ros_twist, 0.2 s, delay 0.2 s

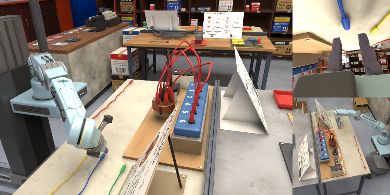R 582 -378 39, -1 60 -80, -100 -1 0, 26. Base. Camera 943 -998 575, -27 86 -43, 96 29 -3

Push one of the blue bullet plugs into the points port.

twist: {linear: {x: -0.004, y: -0.002, z: -0.026}, angular: {x: 0.01, y: 0.00, z: 0.04}}
gripper: {position: 0.019}
cmd_vel: {linear: {x: 0.000, y: 0.000}, angular: {z: 0.00}}
